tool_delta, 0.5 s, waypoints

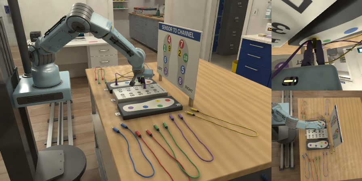R 25 434 1116, 11 85 51, -98 0 21, 11. Base. Camera 480, 0 41 91, 100 0 0

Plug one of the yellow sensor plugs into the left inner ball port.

R496502491500500500512
